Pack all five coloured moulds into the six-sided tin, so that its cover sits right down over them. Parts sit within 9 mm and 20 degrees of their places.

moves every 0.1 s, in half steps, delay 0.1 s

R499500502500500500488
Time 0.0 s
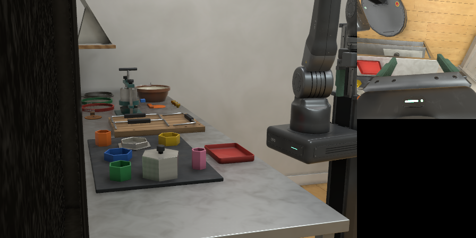C513 R619549530500600500538500408110e628448612

R492500504
R481502509
R459508515
R436514523500502500500
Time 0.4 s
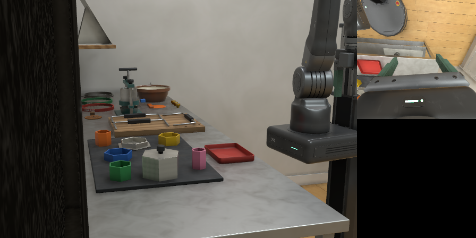C513 R616550531500600500538500408098e627448612

R414520529
R403524536
R397524536
R394524537500502500500
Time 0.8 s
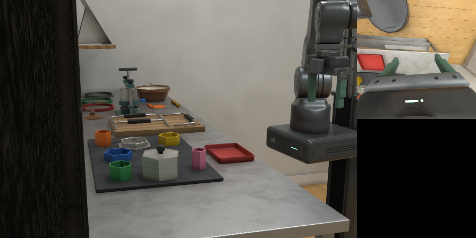C513 R598554537500600500537500407098e623447612

R395524535
R397524536
R396524538
R396524538500502503500
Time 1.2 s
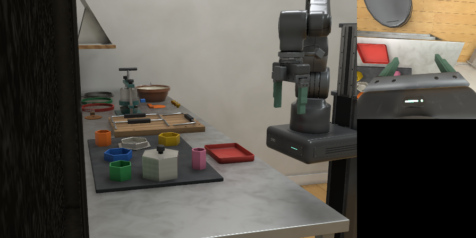C513 R575560544501600500537500407098e615448610

R394524537
R395524535
R395522535499502502500
R397522536
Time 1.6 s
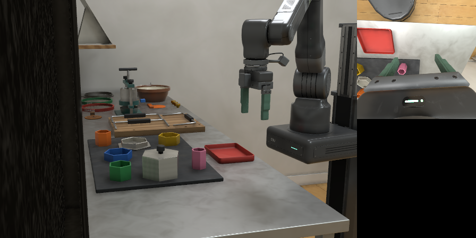C513 R553565552500600500536500407098e605451607

R397524536
R397524536
R397524536502502501500
R399524538
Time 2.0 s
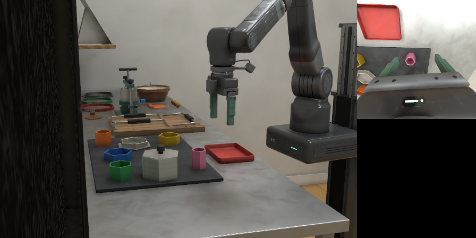C513 R530570559500600500535500406098e592456603

R399524538
R397522536499502502500
R398524535
R400524536
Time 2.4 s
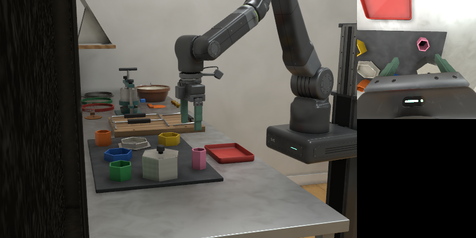C513 R507576567500600500534500406098e577463602

R400524536
R397524536500502500500
R397526536
R400526536500502503500
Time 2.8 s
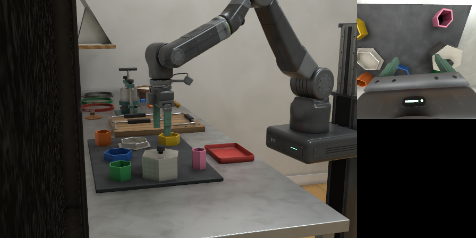C513 R485581575501600500533500406098e562474602

R401526534
R401526534
R409526533500502500500
R423522528
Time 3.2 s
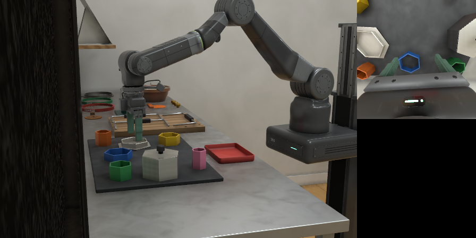C513 R463588582500600500532500405098e547488603

R446518520
R467512511
R485506504
R496502502
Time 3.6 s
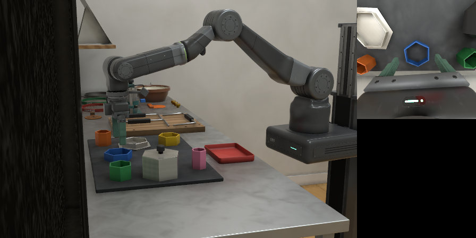C513 R453591585501600500532500405098e538500604

hold
R502498501
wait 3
R504496501
hold
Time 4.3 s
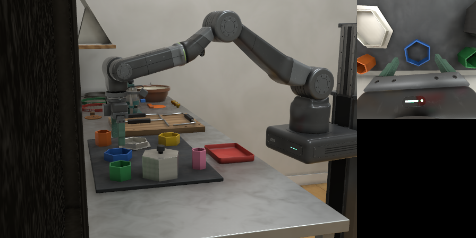C513 R452592586500600500531500405098e537501604

hold
hold
R500508500
R498520496
R498536496
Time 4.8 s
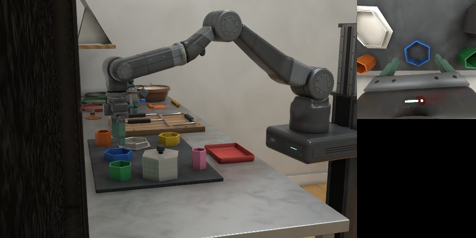C513 R452592586500600500531500405098e537501604

R500544497
R500538500
R500522500
R503510500
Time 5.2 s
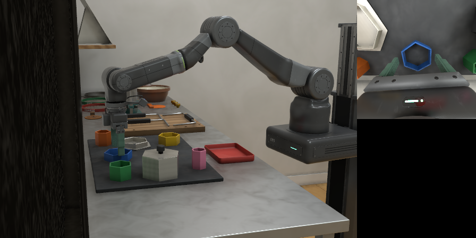C513 R452600585500600500531500405098e535505603

hold
hold
hold
R502498501500502500477
hold
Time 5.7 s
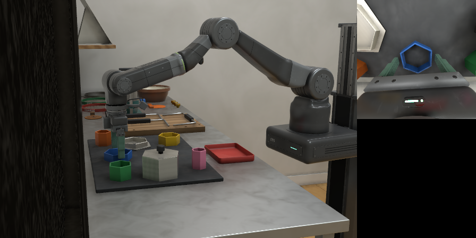C513 R452602585500600500531500405098e535506603

hold
hold
hold
hold
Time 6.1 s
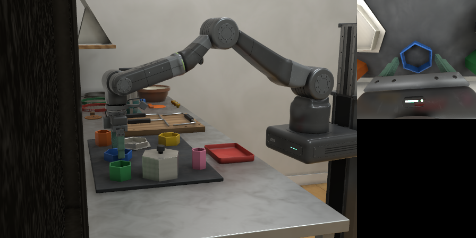C513 R452602585500600500531500405090e535506603

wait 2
R500498500500500500495
hold
R502498501
hold
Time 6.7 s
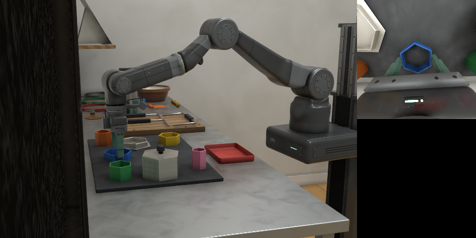C513 R452602585500600500531500405079e535506603

hold
R502486501
R503474507
R509460529499494502500
R516454553500486500500
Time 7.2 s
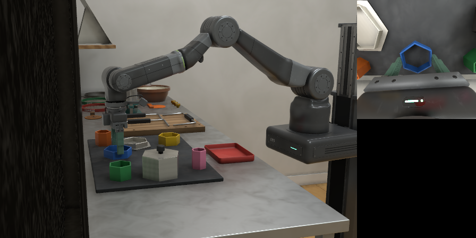C513 R452598586500600500531500405079e535505603

R521458580500480500500
R527472596500476500500
R528484604500474500500
R528490602500472500500
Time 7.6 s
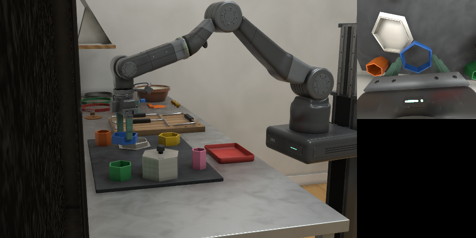C513 R456591604500600500546500411079e539493612

R524500589501472498500
R520510571501474498500
R513516544500480500500
R509516521502488501500
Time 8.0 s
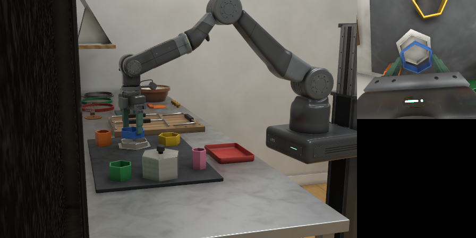C513 R461592621501600500562499422079e541487622

R505508506502494501500
hold
hold
R501502498
R501508498
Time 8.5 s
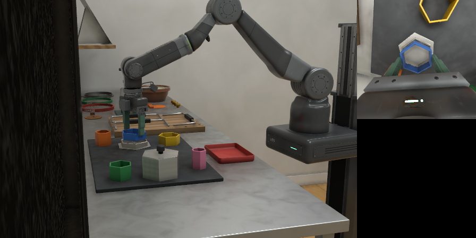C513 R461594623500600500566500424079e540487623

R503518500
R503524500
R502522501
R502514501
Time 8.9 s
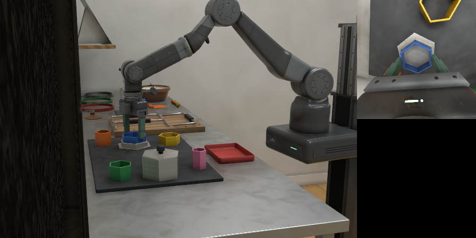C513 R461598623500600500565500424079e539488623

R503508500
R501504498
hold
hold
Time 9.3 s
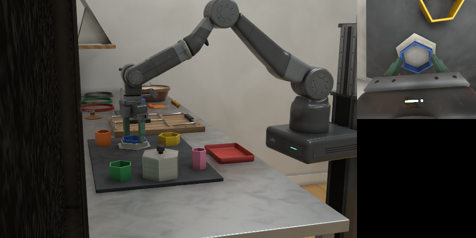C513 R461600623500600500565500424079e538490623

hold
R503500500500500500510
R503500500500500500509
hold
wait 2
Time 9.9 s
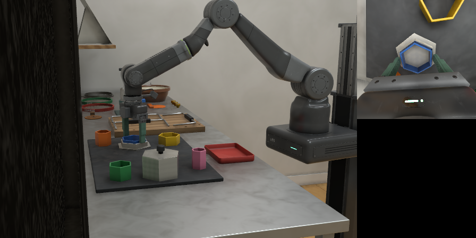C513 R461601623500600500565500424089e538490623

hold
R502492501
R502482501
R510470503500504500500
R527460507500512500500
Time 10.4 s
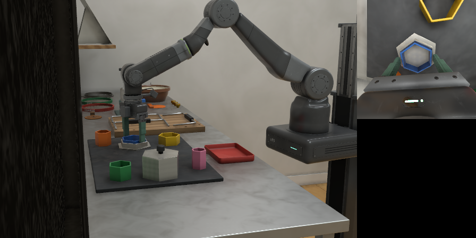C513 R461599623500600500565500424088e539489623

R551462515500522500500
R576474521500528500500
R588486525500532500500
R591496524500532500500
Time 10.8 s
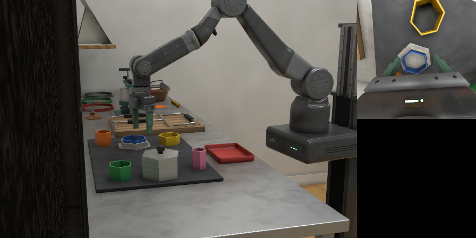C513 R471592626500600500554500416088e546479625

R584502521500532500500
R570506519500532500500
R551508515500528500500
R531510508500520500500
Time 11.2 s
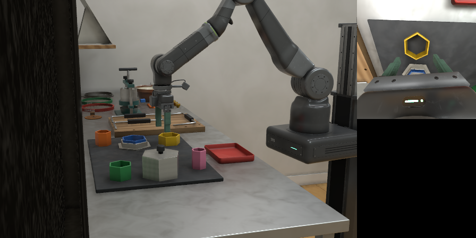C513 R488593630500600500532500405088e556470628

R515508503500512500500
hold
R503500500
hold
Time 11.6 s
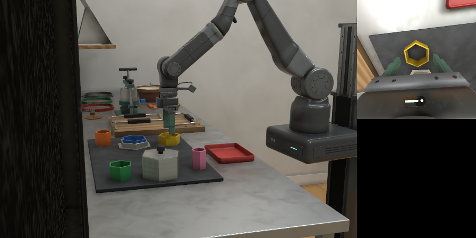C513 R493595632500600500522500402088e557469628

hold
R503510500
R503520500
R503524500
R501520498
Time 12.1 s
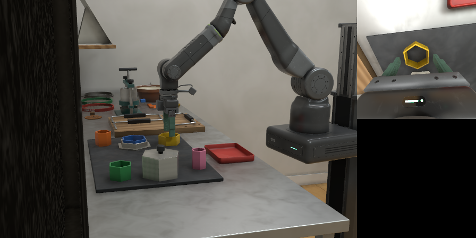C513 R493597631500600500522500402088e556470628

hold
R503502500
hold
hold
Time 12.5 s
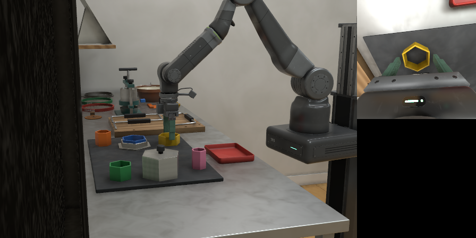C513 R493600631500600500522500402088e554471627

R500498500500502500477
hold
R503498500500500500500
hold
